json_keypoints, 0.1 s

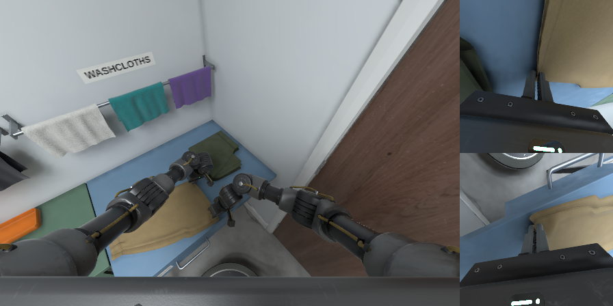R 406 67 821, -2 34 -94, -55 78 30, 3. L 584 197 821, 6 38 -92, -55 79 29, 6. Base. Head 0 50. Camera 127 0 1620, 64 0 -77, 0 -100 0
{"right": {"points": [408.4, 26.2, 933.5, 411.9, 58.4, 817.4, 399.2, 76.6, 824.4]}, "left": {"points": [576.9, 151.9, 931.9, 576.7, 207.6, 824.8, 591.3, 186.9, 817.3]}, "base": [0.0, 0.0, 0.000], "head": [0.001, 0.881]}

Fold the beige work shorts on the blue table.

{"right": {"points": [405.7, 24.9, 948.0, 409.1, 61.7, 833.3, 397.4, 78.5, 840.4]}, "left": {"points": [568.1, 154.4, 947.3, 575.0, 209.2, 840.2, 587.1, 192.1, 834.4]}}
